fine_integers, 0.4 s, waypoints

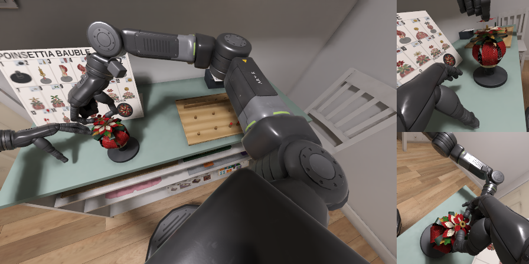R 488 -31 980, -8 6 -100, 11 99 5, 17, tips 17 24 106, 17 68 108, 6 44 68, -10 41 61, -22 40 55. L 563 85 860, -37 -39 -84, -31 91 -29, 96, tips 15 12 123, 21 -106 124, 4 -106 125, -13 -107 122, -28 -104 102. Base. Head -43 49. Camera 102 -52 1306, 40 -44 -80, -67 -74 7
48809,-3071,98001,-1695,-30532,-859,1682,1678,2381,10647,1739,6766,10811,629,4360,6834,-1032,4096,6071,-2153,4034,5491,56268,8540,86025,3345,-26430,4937,9600,1506,1202,12308,2108,-10566,12423,400,-10620,12530,-1252,-10690,12154,-2812,-10437,10222,0,0,0,-7418,8546

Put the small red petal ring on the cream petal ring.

48748,-3178,97715,-1734,-30550,-893,1360,1657,2526,10550,1803,6371,10637,626,4358,6902,-1050,4111,6042,-2107,4033,5490,56262,8512,86089,3350,-26434,4930,9600,1506,1202,12308,2108,-10566,12423,400,-10619,12530,-1252,-10691,12154,-2812,-10437,10222,-1,4,2,-7416,8546
